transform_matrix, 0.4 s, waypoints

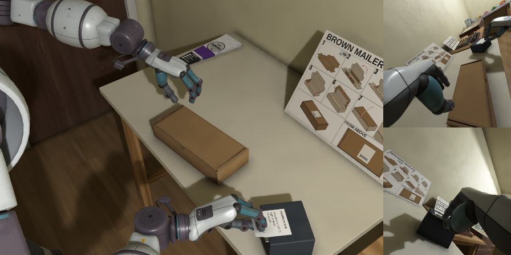R 491 -388 885, 65 -41 -64, 53 -35 77, 0, tips 21 51 152, 30 69 155, 5 70 154. L 622 68 943, 14 -22 -97, -54 80 -26, 42, tips 21 -27 153, 30 -89 154, 6 -89 154. Base. Camera 49 -804 1762, 42 61 -67, 79 -61 -7
right matrix: 0.544 0.531 0.650 0.491 0.839 -0.353 -0.414 -0.388 0.010 0.770 -0.638 0.885; gripper: 0.000; thumb: 0.021 0.051 0.152; index: 0.030 0.069 0.155; middle: 0.005 0.070 0.154
left matrix: -0.827 -0.544 0.141 0.622 -0.562 0.798 -0.218 0.068 0.007 -0.259 -0.966 0.943; gripper: 0.042; thumb: 0.021 -0.027 0.153; index: 0.030 -0.089 0.154; middle: 0.006 -0.089 0.154
base: 0.000 0.000 0.000

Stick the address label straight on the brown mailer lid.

right matrix: 0.543 0.538 0.645 0.490 0.840 -0.355 -0.410 -0.388 0.009 0.765 -0.644 0.886; thumb: 0.023 0.062 0.148; index: 0.029 0.056 0.151; middle: 0.006 0.065 0.152
left matrix: -0.827 -0.544 0.141 0.622 -0.562 0.798 -0.218 0.068 0.006 -0.259 -0.966 0.943
